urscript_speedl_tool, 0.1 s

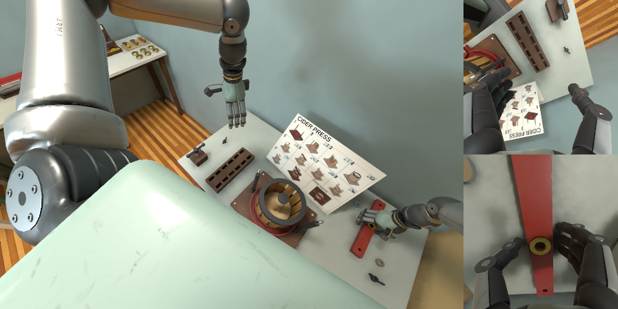R 636 779 100, -1 100 0, -71 -1 70, 60, tips 0 -40 145, 23 39 147, 0 38 146, -23 38 147. L 5 428 458, 1 100 0, -22 0 97, 95, tips 0 57 145, 23 -56 147, 0 -56 147, -23 -56 147. Base. Camera 800, 0 85 53, 100 0 0

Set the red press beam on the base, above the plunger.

speedl(in_tool([0.000, 0.000, 0.000, 0.00, 0.00, 0.00]), a=5) # right
rq_move(139) # right
set_thumb([0.000, 0.021, 0.002]) # right
set_index([0.000, -0.018, 0.008]) # right
set_middle([0.000, -0.027, 0.004]) # right
set_ring([0.000, -0.021, 0.002]) # right
speedl(in_tool([0.000, 0.000, 0.000, 0.00, 0.00, 0.00]), a=5) # left
rq_move(62) # left
set_thumb([0.000, 0.000, 0.000]) # left
set_index([0.000, 0.000, 0.000]) # left
set_middle([0.000, 0.000, 0.000]) # left
set_ring([0.000, 0.000, 0.000]) # left
set_base([0.000, 0.000, 0.00])
